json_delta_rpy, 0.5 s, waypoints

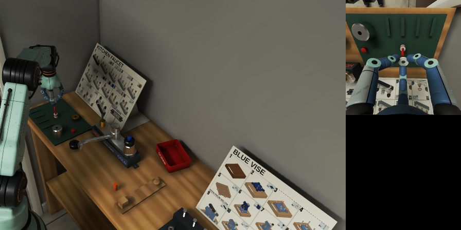R 375 422 110, 0 -1 -100, 52 85 -1, 20, tips 0 -18 147, 15 9 147, -17 9 146. Base. Camera -189 -810 1125, 59 50 -63, 71 -70 11

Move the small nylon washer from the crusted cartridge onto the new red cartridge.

{"arm": {"position": {"x": -1.0, "y": -2.2, "z": -25.9}, "grip": 0.04, "thumb": {"thumb_x": 0.0, "thumb_y": 3.4, "thumb_z": -1.4}, "index": {"index_x": -4.0, "index_y": -1.0, "index_z": -1.0}, "middle": {"middle_x": 4.0, "middle_y": -2.0, "middle_z": -1.0}}, "base": {"forward": -0.5, "left": 0.4, "turn_left": 0.0}}
